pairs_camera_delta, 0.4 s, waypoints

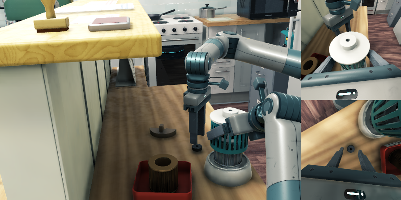R 162 124 1049, 5 93 36, -49 34 -80, 58. L 230 94 896, -21 28 94, 95 -15 26, 106. Camera 562, -5 -93 -36

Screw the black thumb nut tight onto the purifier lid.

R: position x=+0 y=+19 z=+8 rotation rx=+0.0 ry=+0.0 rz=+0.1 grip=-14 | L: position x=+0 y=+5 z=+0 grip=-5
